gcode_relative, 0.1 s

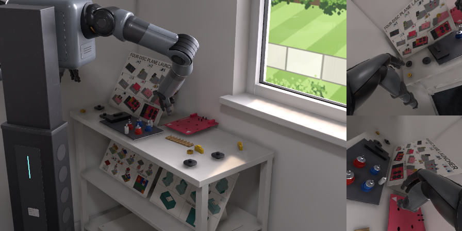R 456 -304 99, 20 -4 -98, 76 63 13, 30, tips 17 24 123, 26 70 125, 6 70 125, -13 40 66. L 419 179 194, 0 0 -100, -94 34 0, 96, tips 17 13 122, 29 -106 123, 6 -107 125, -18 -107 121. Base. Camera -1543 -1035 849, 89 31 -34, 33 -94 0

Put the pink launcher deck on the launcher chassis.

T1 G91 G1 X8.7 Y-9.5 Z0.1 A-1.1 B0.0 C3.0 S29.8
